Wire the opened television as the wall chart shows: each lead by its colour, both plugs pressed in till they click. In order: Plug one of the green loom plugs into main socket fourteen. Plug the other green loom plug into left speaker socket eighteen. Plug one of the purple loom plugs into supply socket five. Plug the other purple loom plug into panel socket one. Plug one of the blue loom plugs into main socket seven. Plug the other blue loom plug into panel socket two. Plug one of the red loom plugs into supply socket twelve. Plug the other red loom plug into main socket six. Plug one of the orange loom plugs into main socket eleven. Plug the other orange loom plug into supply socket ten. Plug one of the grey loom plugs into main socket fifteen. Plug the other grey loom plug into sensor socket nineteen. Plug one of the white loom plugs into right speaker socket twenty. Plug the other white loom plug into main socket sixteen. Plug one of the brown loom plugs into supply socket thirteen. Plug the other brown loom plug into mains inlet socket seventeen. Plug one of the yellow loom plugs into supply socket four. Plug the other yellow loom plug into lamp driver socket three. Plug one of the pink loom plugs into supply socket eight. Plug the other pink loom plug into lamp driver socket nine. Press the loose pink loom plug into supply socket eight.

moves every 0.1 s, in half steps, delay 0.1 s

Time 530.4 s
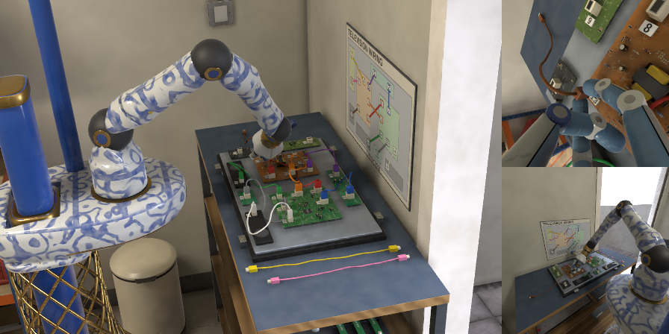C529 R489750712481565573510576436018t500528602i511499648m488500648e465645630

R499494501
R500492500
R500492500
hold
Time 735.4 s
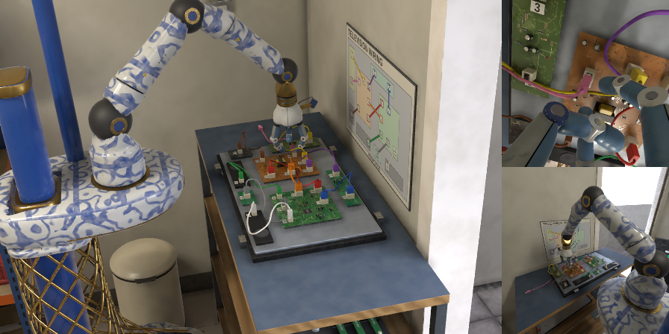C529 R511749718502599512496512401036t500528602i522512647m479512647e448637693

R516498504
R509498502
hold
hold
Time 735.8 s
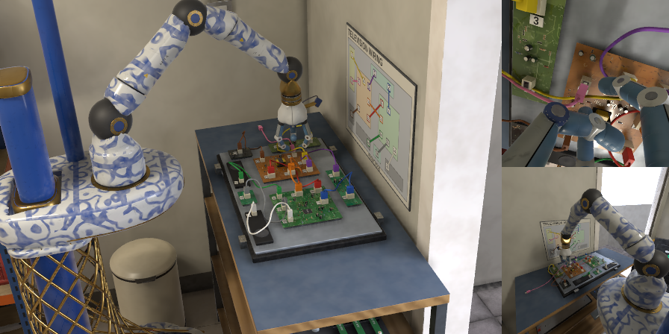C529 R514749718502599512496512401036t500528602i521512647m479512647e449638693

R499500501497494500500
R497500506494486500500
R493500510489478500500
R492500512486472501500
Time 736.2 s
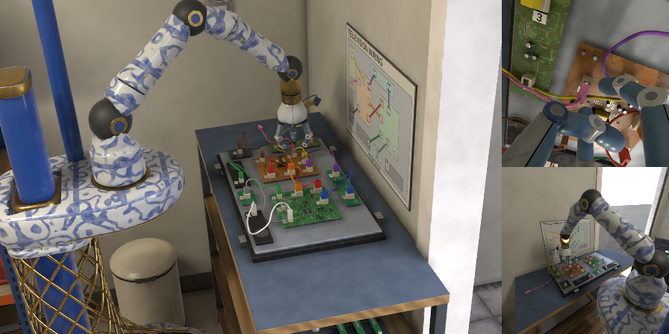C529 R513749719501600507506507400036t500528602i521512647m479512647e448639695

R493500510489476500500
R495500506493484502500
R497500500497492500500
hold
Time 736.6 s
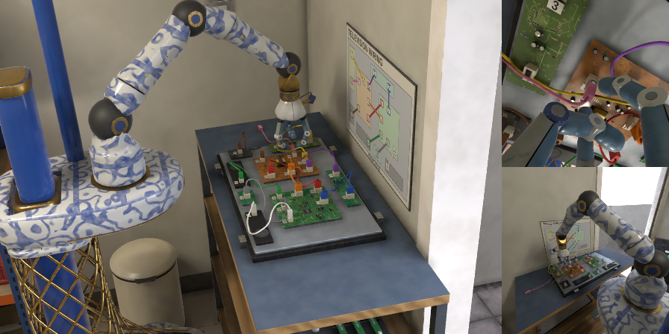C529 R512749720500600501519501402036t500528602i521512647m479512647e448640698

R500498500
hold
Rt500497511
Rt500486526
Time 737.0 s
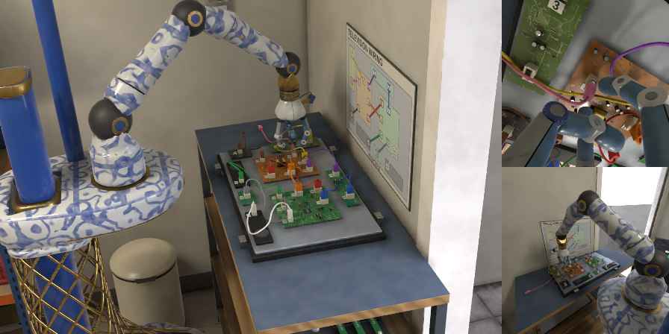C529 R512749720500600501519501402036t500528602i521512647m479512647e448640698

hold
hold
Rt500495506
Rt500498504
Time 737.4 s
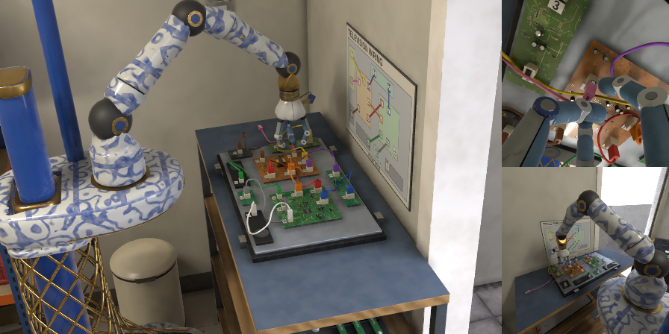C529 R512749720500600501519501402027t500515628i521512647m479512647e448640698

Rt500499502
Rt500501498
Rt500501496
Rt500501497
hold
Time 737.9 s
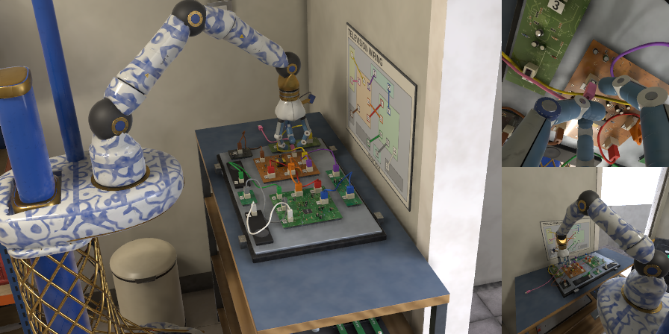C529 R512749720500600501519501402027t500514627i521512647m479512647e448640698

hold
R500504500
R500508500t500501497
R500510500
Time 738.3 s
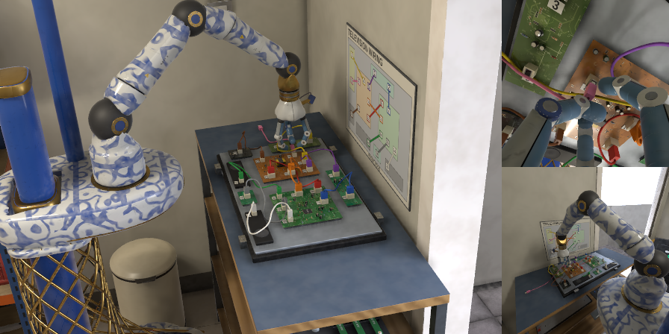C529 R512749721500600501519501402027t500514627i521512647m479512647e448640698

R500510500t500501497
R501508499t500500498
R504506498
R504504498
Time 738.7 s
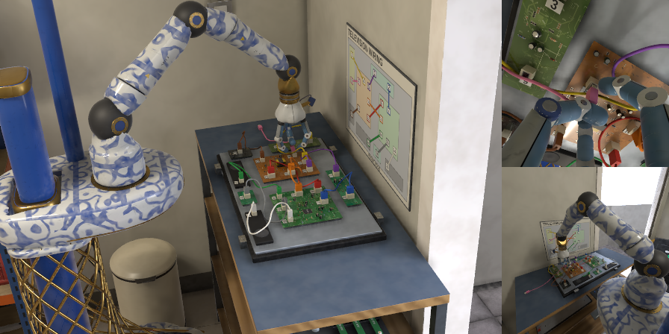C529 R512751720500600501519501402027t500516622i521512647m479512647e449642698

R504504498
R504502498
R504502498t500500501
R504502498
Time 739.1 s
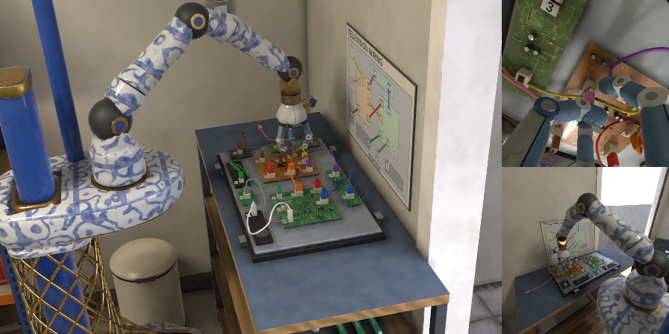C529 R513752720500600501519501402027t500515622i521512647m479512647e449642698

hold
Rt500500502
hold
R500498500t500499502
R499492499t500499502
R497488500
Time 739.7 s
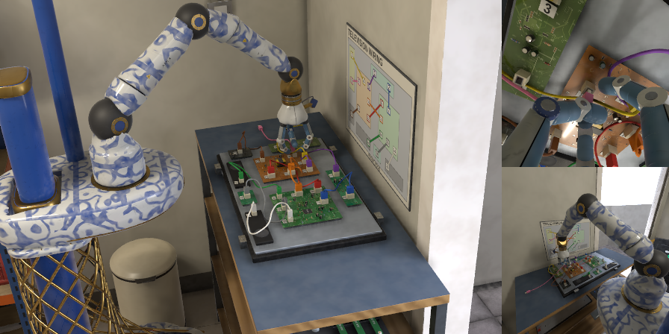C529 R513752720500600501519501402027t500515625i521512647m479512647e450643698

R494488500t500501498
R490490499t500501497
R489496498t500501497
R487500496t500500498
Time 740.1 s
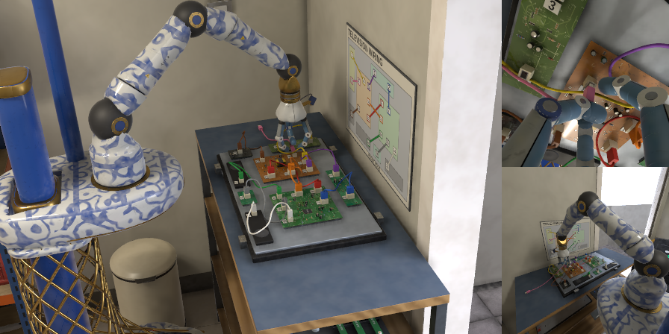C529 R512750720500600501519501402027t500515625i521512647m479512647e448640698

R491506498499498501500
R497508500
R501510501500500500500
R503510500t500500501
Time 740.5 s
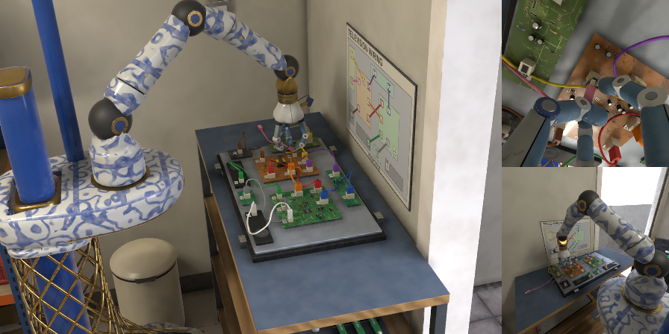C529 R510751719500600501520501402027t500515623i521512647m479512647e448640698

R504506501
R507502501t500500501
R507500501t500500501
R507500501t500500502
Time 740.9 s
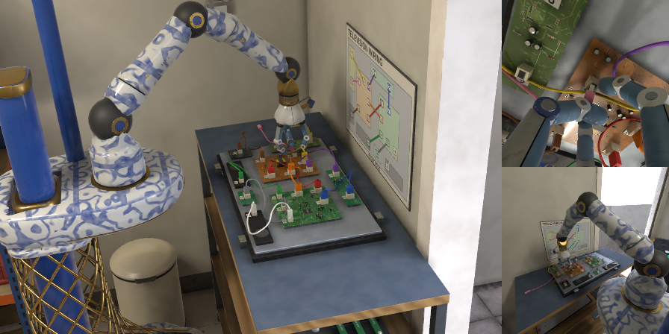C529 R511752720500600501520501402027t500515624i521512647m479512647e449642698

hold
Rt500499502
hold
Rt500500498
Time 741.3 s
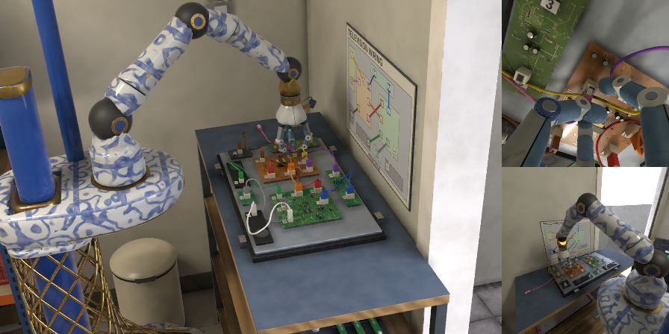C529 R512752720500600501520501402027t500515626i521512647m479512647e449642698

Rt500501497
hold
hold
hold
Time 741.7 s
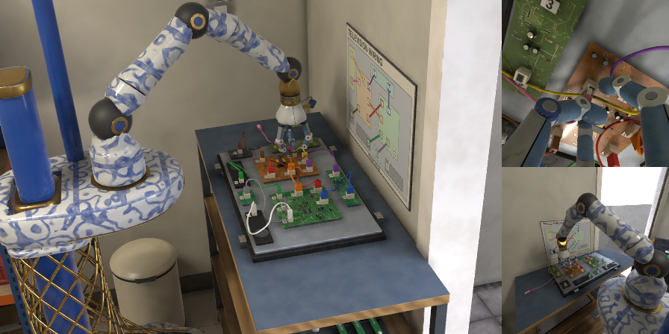C529 R512752720500600501520501402027t500516623i521512647m479512647e449642698

hold
R500496500
R499488499
R499480499
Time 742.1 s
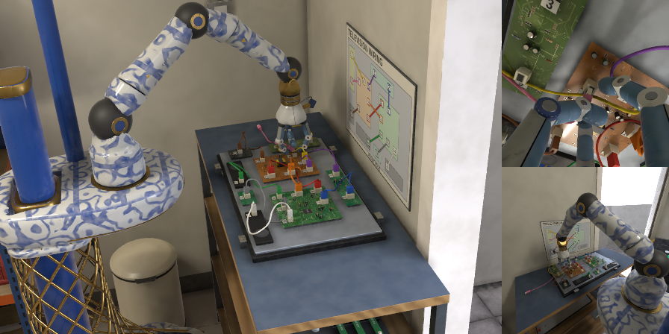C529 R512752720500600501520501402027t500516623i521512647m479512647e449642698

R497476500t500499501
R497480500
R499488499t500499502
R499494499
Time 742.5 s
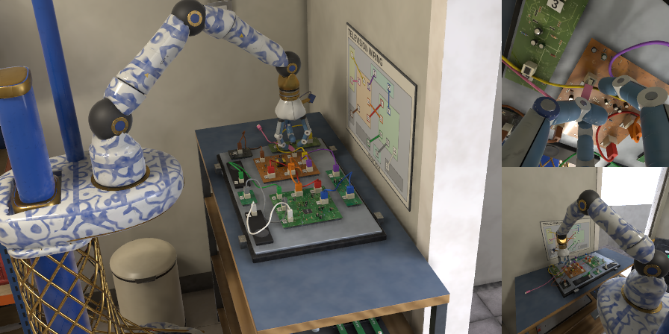C529 R512748720500600501520501402027t500515624i521512647m479512647e447640697

Rt500500502
Rt500500501
Rt500501498
Rt500501497
